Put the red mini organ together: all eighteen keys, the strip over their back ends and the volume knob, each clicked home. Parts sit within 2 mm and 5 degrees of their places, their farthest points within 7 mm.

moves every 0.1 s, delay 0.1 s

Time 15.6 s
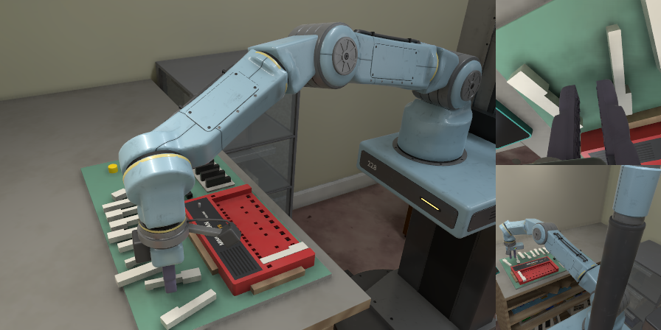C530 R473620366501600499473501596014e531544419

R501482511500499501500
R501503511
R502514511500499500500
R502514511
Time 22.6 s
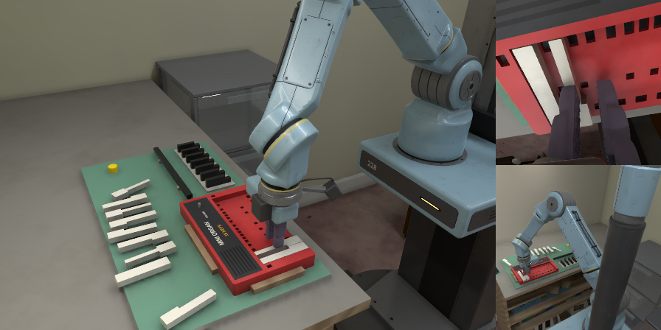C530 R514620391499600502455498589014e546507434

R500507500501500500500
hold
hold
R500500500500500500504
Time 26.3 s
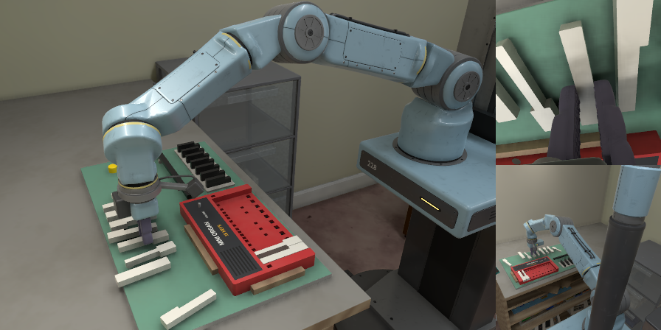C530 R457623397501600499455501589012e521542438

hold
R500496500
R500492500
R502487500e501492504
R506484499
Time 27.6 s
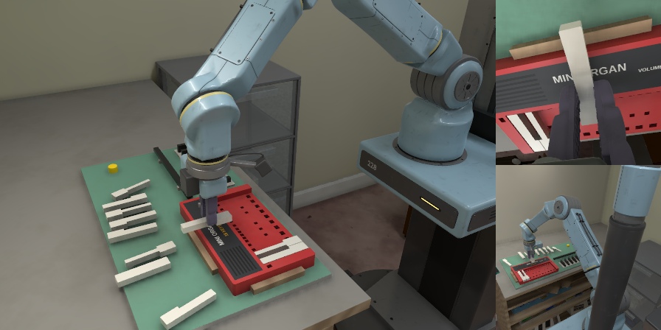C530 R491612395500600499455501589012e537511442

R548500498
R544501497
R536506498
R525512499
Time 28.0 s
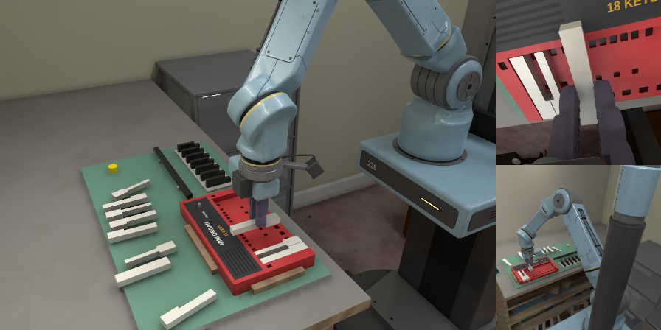C530 R510612394500600500455500589012e546503440

R514513499
R507511499
R502506500
hold
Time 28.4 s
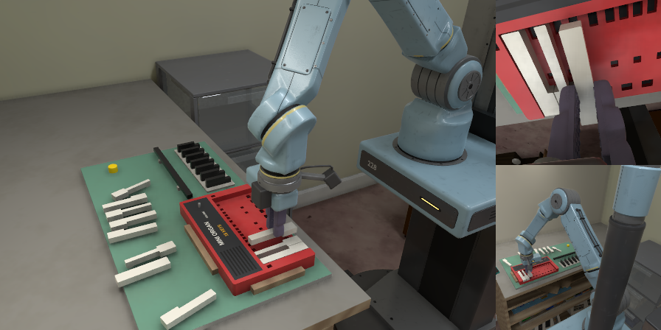C530 R514617394501600500455501589012e546504438

hold
R499501500
R499503500
R499505500e495504500
R500506500e495505500
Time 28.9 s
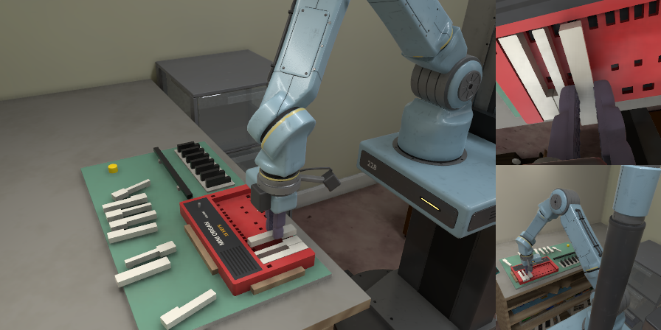C530 R514618394501600500455501589012e545505437

R500506500
R500504500
R500502500
hold
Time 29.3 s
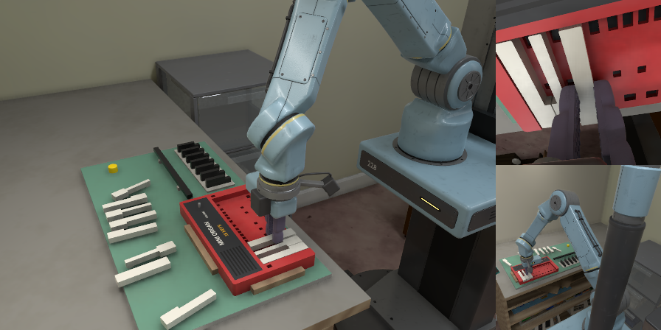C530 R514620394501600500455501589012e544506437

R500500500501500500500
hold
hold
R500500500500500500510
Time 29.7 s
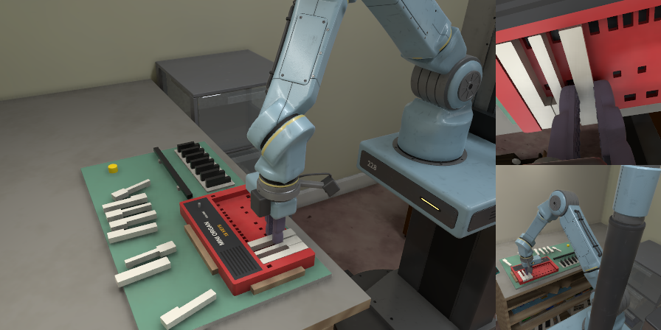C530 R514620394501600501455500589012e545506437

R500500500500500500506
hold
hold
hold
hold
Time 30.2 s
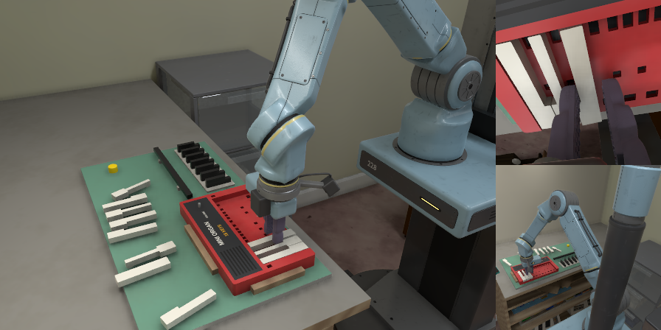C530 R514620394501600501455500589018e544506437

hold
R500496499
R500493499
R500493500
R498495502
R494499505501500501500
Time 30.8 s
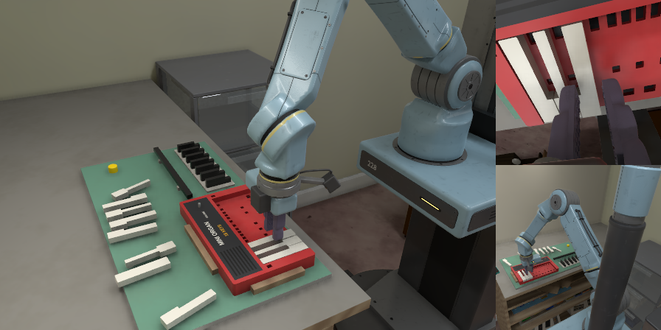C530 R514618394501600501455500589018e545505438

R491502507502500501500
R494505504
R499507501501500500500
R501509500
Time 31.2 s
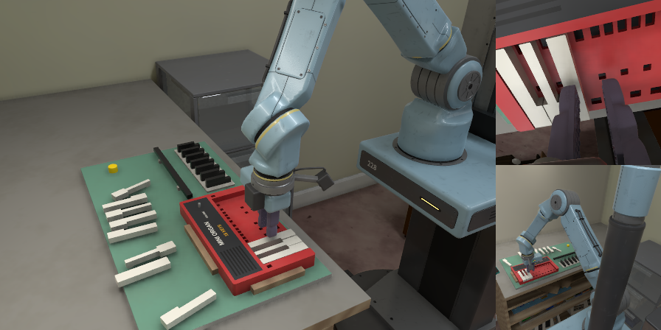C530 R511619396500600502455498589018e544506437

R500509500
R500507500
hold
hold
R500500500
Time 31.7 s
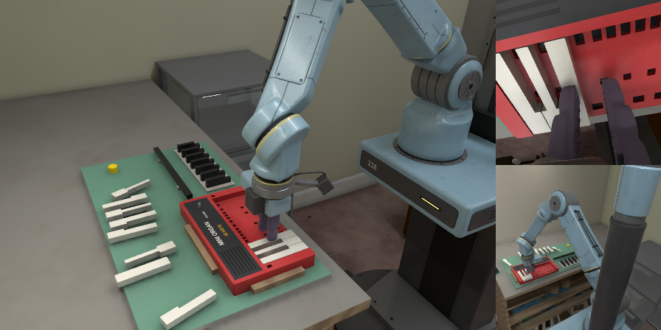C530 R511620396500600502455498589018e544507437

R499493501
R494486503
R486484506
R474487511
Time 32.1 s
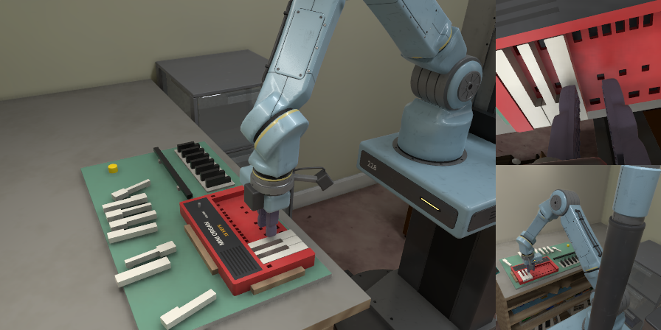C530 R510616396500600503455497589018e545505439

R463489516
R455493520499500500500
R453498520
R451499521
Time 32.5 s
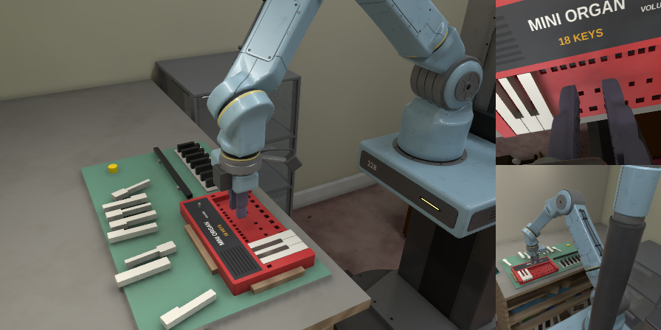C530 R493612404500600502455498589018e538509446

R452500521
R452500521499500500500
R452501521
R451501521
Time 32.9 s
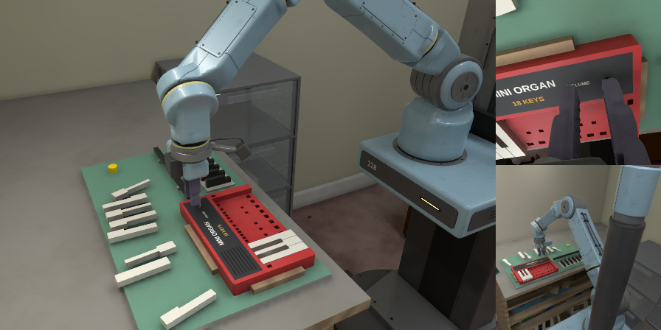C530 R472612413500600501455499589018e528518451

R452501520499500499500
R454504519
R457509519
R467513514
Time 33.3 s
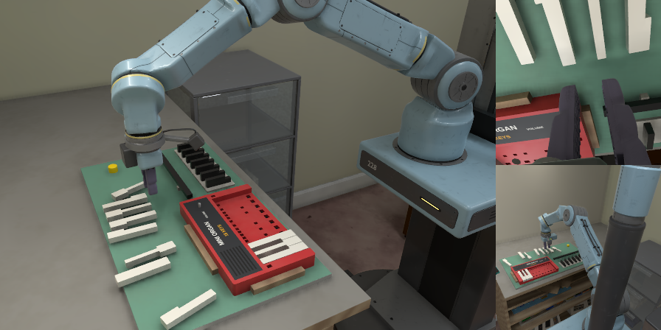C530 R451614422502600500455501589018e519534454

R476514510
R486512505
R494510502
R498506500
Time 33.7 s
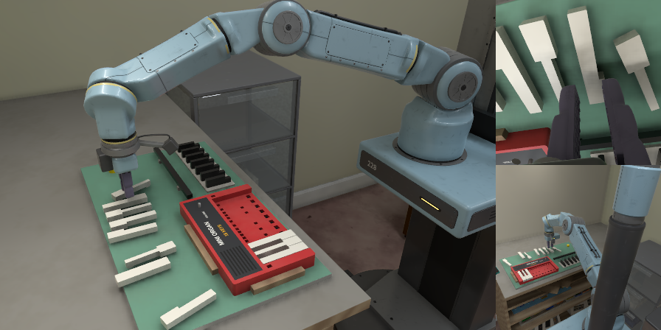C530 R442619426501600500455501589018e515545454

hold
R500500500
hold
hold
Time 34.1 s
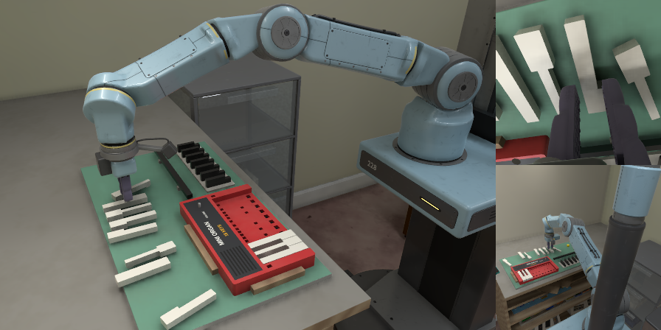C530 R442620426501600500455501589018e515545454

R500503500499500500500
R500507500
R499508500
R499506500
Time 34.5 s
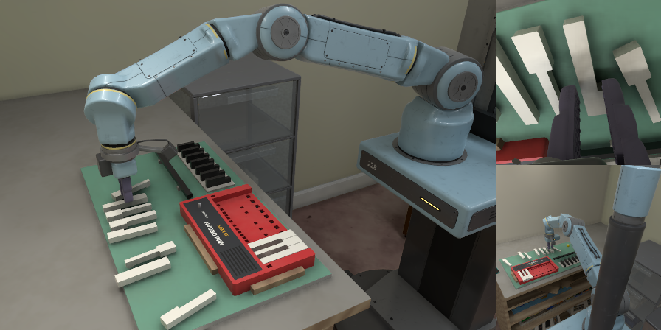C530 R442622426501600499455502589018e514546454

hold
R500501501
hold
R500500500500500500482
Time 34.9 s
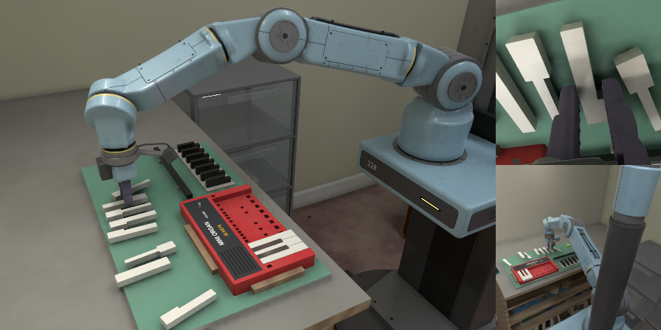C530 R442623426501600499455502589018e514547454

hold
hold
hold
hold
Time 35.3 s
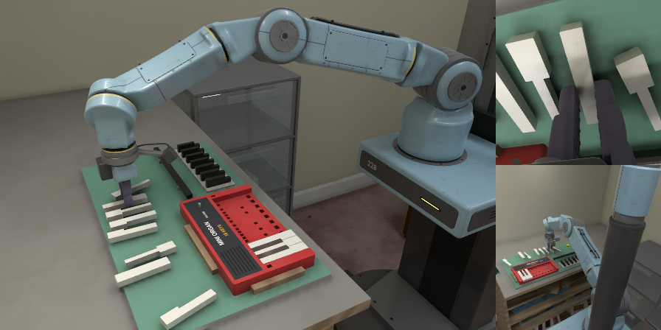C530 R442623426501600499455502589012e514547454

hold
R500497500
R500492500
R502486500
R506483498
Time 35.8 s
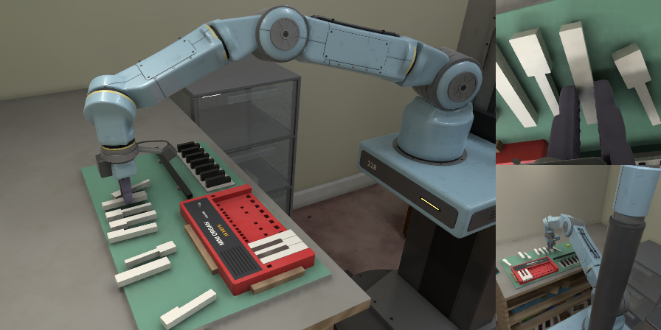C530 R442620426501600499455502589012e515545454

R515482494e508474505
R526483490
R535486486
R542490483
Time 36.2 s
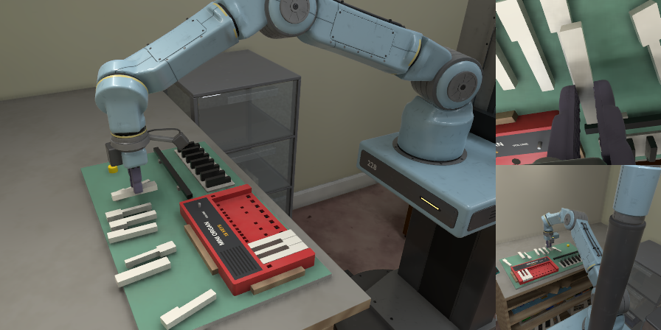C530 R452613422501600499455501589012e520530456

R546495481
R546498481500500500500
R545500481
R545500482
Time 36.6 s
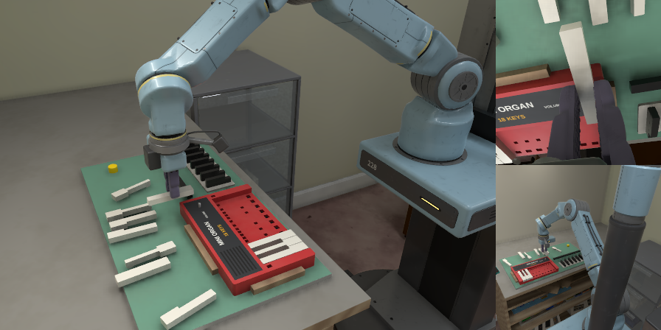C530 R472612413500600499455501589012e529516453

R546500482
R546500482
R544500482
R545500481
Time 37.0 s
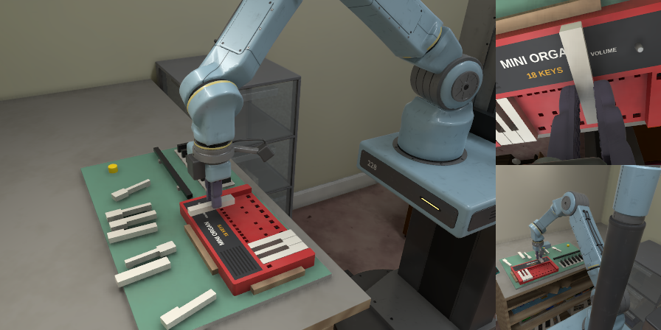C530 R492612405501600499455501589012e538507448

R543500482
R539501484
R531506487
R522511491
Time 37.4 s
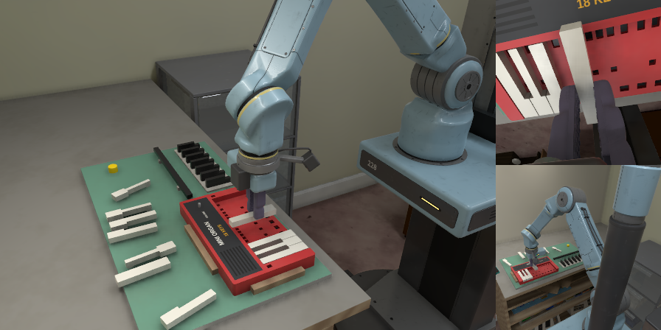C530 R508612399501600499455501589012e545503443

R513513495
R505511497
R501506499
R500502500
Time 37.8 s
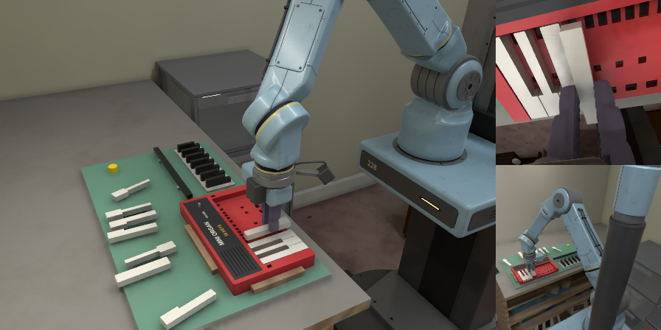C530 R512617397501600499455501589012e545504440

hold
hold
R500501500
R500502500
R500505500
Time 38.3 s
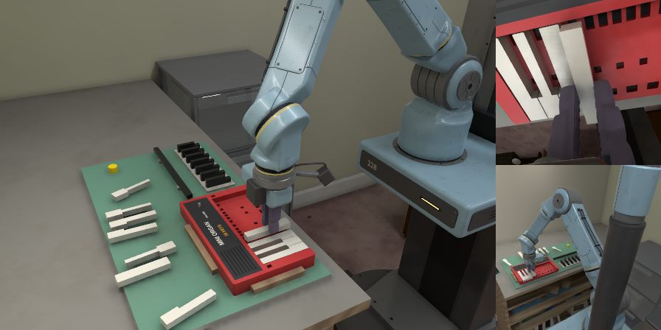C530 R512617397501600499455501589012e545504440

R500507500
R500507500
R500505500
hold
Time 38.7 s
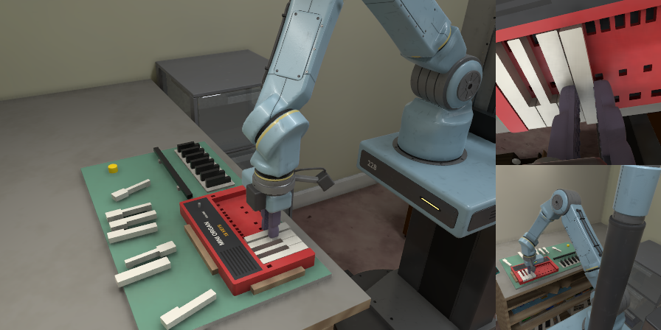C530 R512620397501600499455501589012e544506439

hold
R499501500500500500510
R499501500500500500506
hold
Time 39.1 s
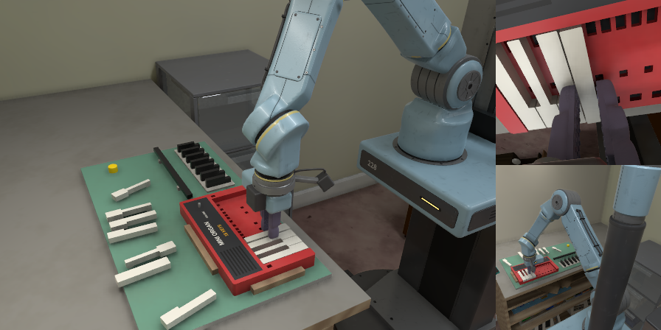C530 R512620397501600499455501589018e544506439

hold
R500500500
R500497499
R500494499
R499493500
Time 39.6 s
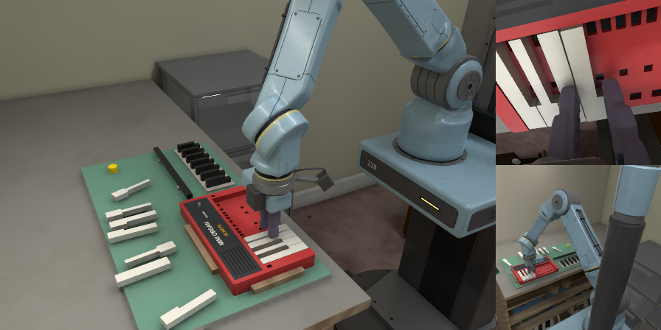C530 R512619397501600499455501589018e544505439

R498495502501500500500
R495498505502500501500
R492501507503500502500
R494505505
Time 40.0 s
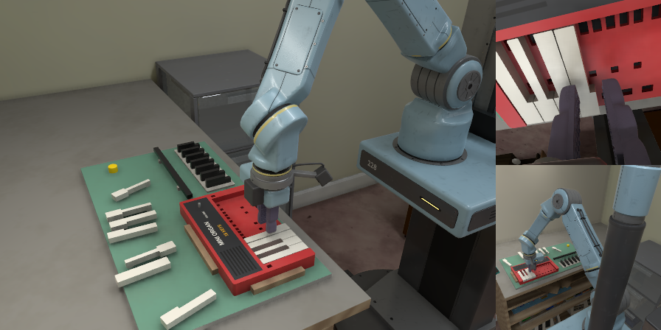C530 R510618399499600502455498589018e545505439

R499508500
R501509499
R500509500
R500507500
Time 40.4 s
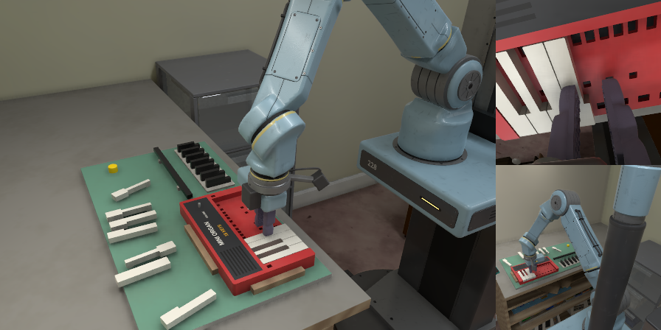C530 R510620399499600502455498589018e544506438

R500507500501500500500
hold
hold
R500500500500500500496e498501503
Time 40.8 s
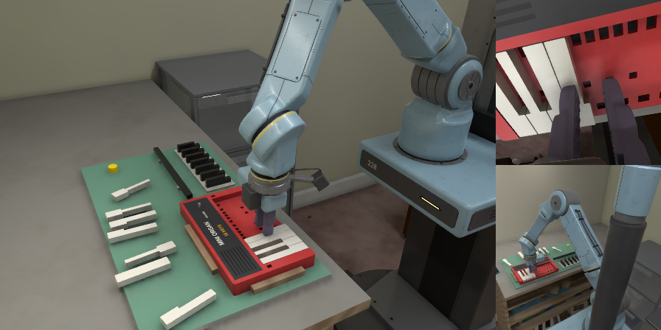C530 R510620399499600503455497589018e544506438

R499493500
R494487499
R487484497500499500500
R474487494
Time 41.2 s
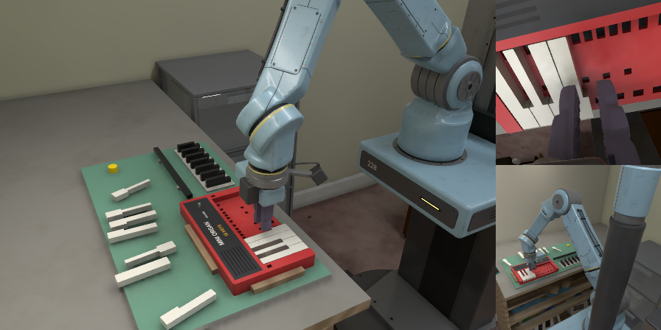C530 R507615398499600503454497589014e544505440

R463490492500498499500
R456494490499498499500
R453497489499497500500
R451499488499497500500
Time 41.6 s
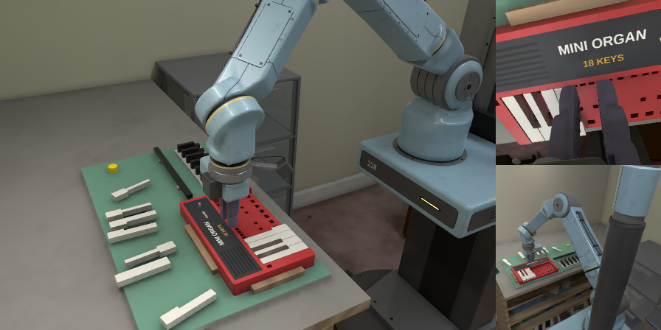C530 R489612394500600502451498587014e536513440

R452501488499498500500
R454504489499498500500
R458508490499498500500
R466512492499498500500
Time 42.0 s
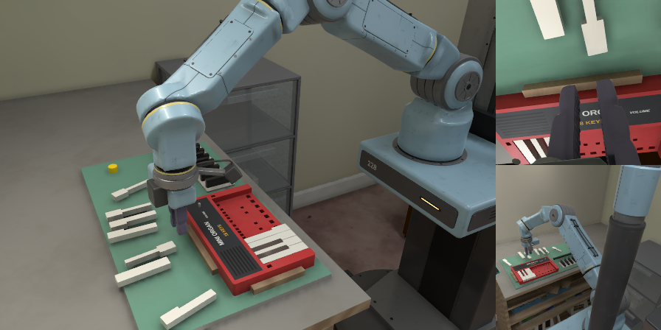C530 R469614390501600500448500586014e527530436

R476514494
R486513496
R493511498499500500500
R498506500
